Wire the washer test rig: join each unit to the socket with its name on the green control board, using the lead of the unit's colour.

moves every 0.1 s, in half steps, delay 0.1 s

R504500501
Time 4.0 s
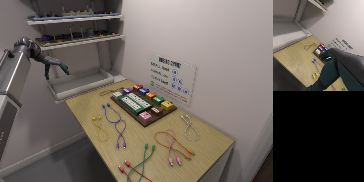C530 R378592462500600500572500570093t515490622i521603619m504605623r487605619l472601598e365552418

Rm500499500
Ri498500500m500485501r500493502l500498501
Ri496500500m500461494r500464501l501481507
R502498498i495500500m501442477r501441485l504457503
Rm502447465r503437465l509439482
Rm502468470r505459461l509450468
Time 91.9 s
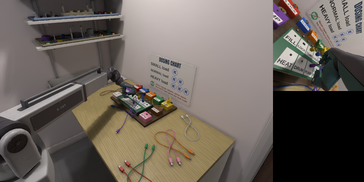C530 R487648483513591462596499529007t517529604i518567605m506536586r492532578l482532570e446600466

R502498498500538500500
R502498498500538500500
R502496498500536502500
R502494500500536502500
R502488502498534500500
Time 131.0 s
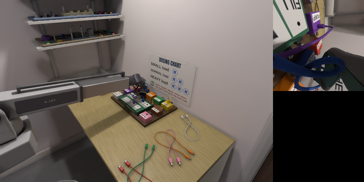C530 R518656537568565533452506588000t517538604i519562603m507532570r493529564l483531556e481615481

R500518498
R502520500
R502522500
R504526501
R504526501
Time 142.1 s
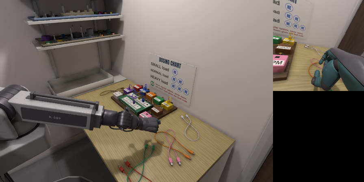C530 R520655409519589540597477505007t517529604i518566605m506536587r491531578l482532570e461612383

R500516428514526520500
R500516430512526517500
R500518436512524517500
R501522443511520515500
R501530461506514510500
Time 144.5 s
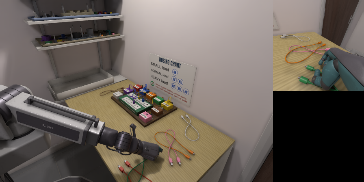C530 R519670384514585551596500473001t518533603i518562604m506536586r491531578l482532570e462621366

R500526502t499497501i499504502m500501502r500500501
R503520503t500498501r500500501
R503516505
R502508509t500495501i499505501
R503504513t500495501l501500501
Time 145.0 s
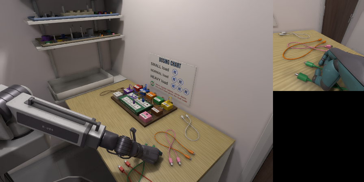C530 R519675384514585551596500473002t517533604i518562604m506537587r491531578l481533570e462626366

R506504520t500495501i499504501
R505504522t500496500i499503501
R507504524i499503501
R507504524
R507504524
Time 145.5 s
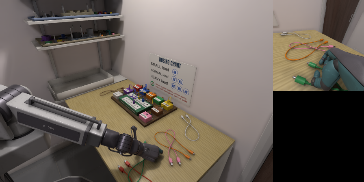C530 R520675387514585551596500473009t517527604i518566604m506537587r491531579l482533571e463626369

R505504522t500501500
R506504520i499502502
R505504515t500502501
Rt500502500
hold
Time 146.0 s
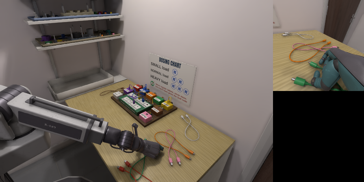C530 R522675392514585551596500473009t517527604i518566605m506537587r491531579l482533571e464626372

R501506504i500500501
Rt500505500i500496500
hold
Rt500505500i500495500
Ri501495499
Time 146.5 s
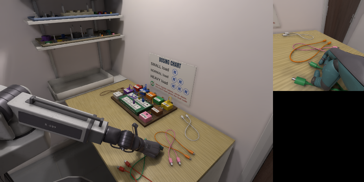C530 R522675392514585551596500473005t518530604i518564605m506537587r491531579l482533571e464626373

hold
Rt500502500i501495499
Rt499503500i500496499
Ri500496499
Rt499504500i501496499
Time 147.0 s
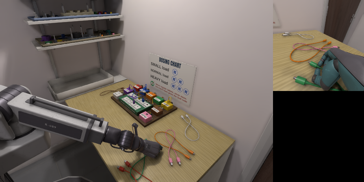C530 R521675392514585551596500473000t518534604i519557603m506537587r491531579l482533571e464626373

Rt499504500i501496499
Rt499504500i500496499
Rt499503499i500497498r500500499
Rt501511493i502489492m500498497r500499496l501499497
Rt502519487i504483486m500498496l501499496
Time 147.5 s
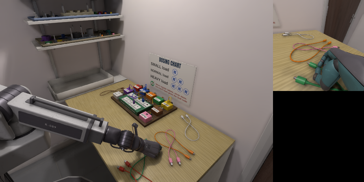C530 R521675392514585551596500473000t518538604i520554603m506537587r491531579l482533571e464626373

Rt502520486i504482485m500498496r500499496l502499496
Rt502520486m500498496r500499496l502499496
R502498502t502521485i504482484m500498496r500499496l502500496
R502494502m500499496r500499496l501499496
R502486500t502520486i504482485m500499496r500499496l501499496
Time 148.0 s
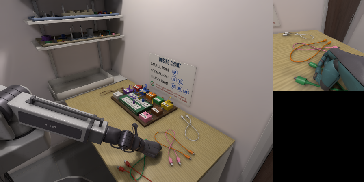C530 R522675392514585551596500473000t518539604i520553603m506534581r492530574l483531564e464626373

R500478500t502516489i503486488m500499496r500499496l500499496
R500468500t501511493i502489492m500499496r500499496l500500496
R502464502i502490492m500499496r500499496
R502468502m500499496r500499496
R502478502m500499496r500500496l500501498
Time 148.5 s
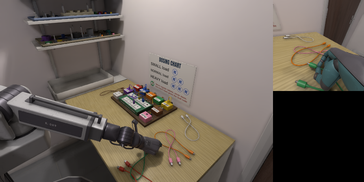C530 R521669392514585551596500473000t517539604i520553603m507532575r492528568l483530558e463621373

R502488500
hold
Ri502490493m500501498r500501497
hold
hold
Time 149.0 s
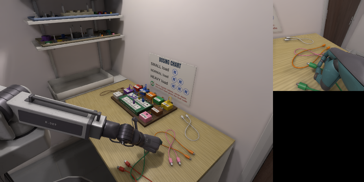C530 R522666392514585551596500473000t517539605i520552602m507531571r492528565l483531556e463618373

R502506502
R502512502
R502522502
R502526502
R502524502
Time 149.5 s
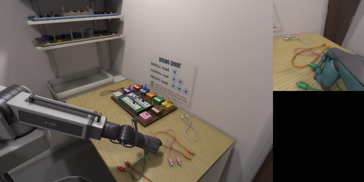C530 R522668392514585551596500473000t517539604i520552602m507532570r492529564l483531556e463620373

R502516502t502511493i502491493l500500501
R500510500t502506496i501496497m500500503r500500503l501499504
Rt501498499i499506501m500502511r499501507l501499507
Rt500491500i498513502m500503511r499502512l500500509
R502500502t500489501i497514503m500504513l499502511
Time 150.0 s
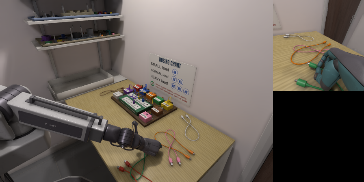C530 R522672392514585551596500473000t517539604i520553602m507532573r492529567l483530559e464623373

Rt500491502i498510502r500502507
Rt500497500i499504501r500501503
hold
Rm499500501l500500502
R500496498
R499490494
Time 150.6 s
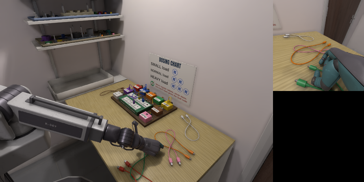C530 R522672392514585551596500473008t517529604i518567605m507536586r491532578l482532569e464623373

R498484489
R497482487
R497480485
R497480485
R497480485
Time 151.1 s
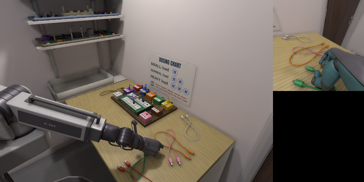C530 R521668389514585551596500473008t517529604i518567605m506536586r491532578l482532570e463620370

R497480487
R498484489
R499488494
R501494496
hold
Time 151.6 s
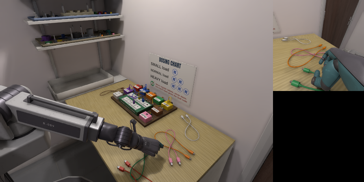C530 R520663385514585551596500473008t517529604i518567605m506536586r491532578l482532570e462616368

hold
R502500502
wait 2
R502498509
R503494515498500500500
R505494522
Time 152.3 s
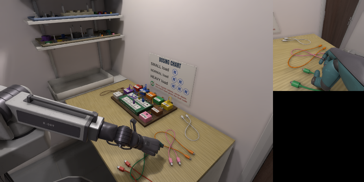C530 R520663386514585551596500473008t517529604i518567605m506536586r491532578l482532570e462616368

R504500526498500502500
R503516521
R503528515
R503528507
R502520502
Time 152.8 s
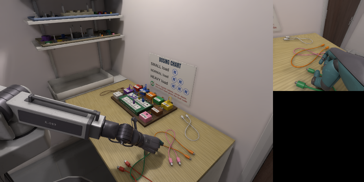C530 R521666391514586550596500473008t517529604i518567605m506536586r491532578l482532570e463617372

hold
R502506502
hold
hold
hold
R502506500t500503500i500496500
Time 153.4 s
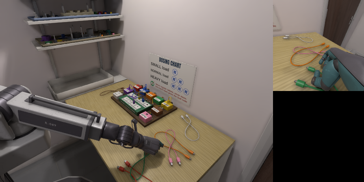C530 R521668391514586550596500473008t517529604i518567605m506536586r491532578l482532570e463619372

R502514498502498498500t500503499i500497499
R502520498t501510496i502490495m501499497r500499497l501500498
R502524500t500501500i500498499m500500501r500499500l500501500
R502526502t501503499i501495498m501500500r500499499
R502526502t501504498i501494497m500500499r500500498l501500500
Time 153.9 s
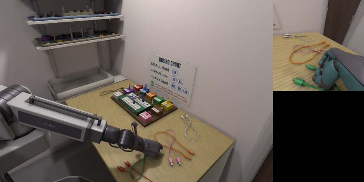C530 R521672390514585551597500474000t518535603i519560603m506536586r492531577l482532569e463623371

R501518504t501503498i501496498m500500499r500500498
R501512506t499497500i499504501m499500500r500500499l501500500
R502506509t499491504i498510504m500501502r500500501l500500502
R504502511
R506502518r500500501
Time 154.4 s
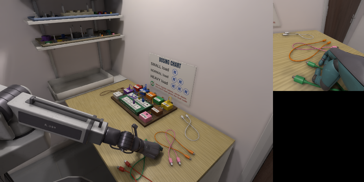C530 R521675391514585551596499474002t518533603i518562603m506536586r492531577l482532570e464626372

R507504522t499496501i499504502
R507504524
R505504522i499503502
R504504519t500498501
R503504515t500498501i499503502
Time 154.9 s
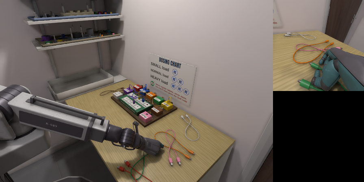C530 R523675396514585551596499474007t517529604i518565604m507537587r492531578l482532570e465626375

hold
Ri499504502
Rt500501500i500500501
Rt500504500i500496500
Rt500505500
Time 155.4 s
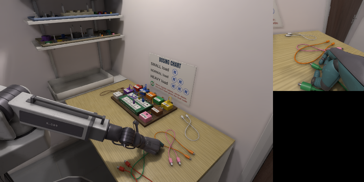C530 R523675397514585551596499474008t517528604i518566605m507537587r492531578l482532570e465626377

Ri501496500
R502504502t500503500i501496499
Ri501496499
Rt499502500i500496499
Rt499499500i499500500
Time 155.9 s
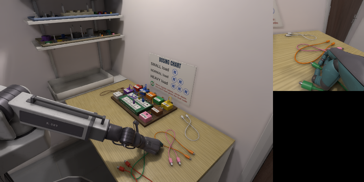C530 R523675397514585551597500474000t518533604i519560604m507537587r492531578l482532570e465626377

Rt500508497i501492496m500499498r500500498l501500499
Rt501516492i503485490m500498496r500499496l501499497
Rt502522488i505480485m500498496l502499496
R502500500t502522487m500498496r500499496l502499496
R502496500m500498496r500499496l502500496
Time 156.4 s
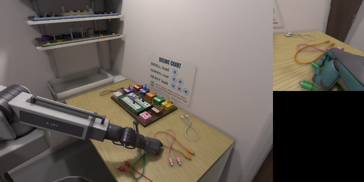C530 R523675397514585551597500474000t518535604i520556602m507535583r492530575l483531567e465626377

R502488502t502523485i504482487m500498496r500499496l501499496
R502478502t503521486i504483488m500499496r500499496l501499496
R502468502t503517489i503486491m500499496r500499496l501499496
R500462500t503512492i502490494m500499496r500499496l501500496
R500468500m500499496r500499496
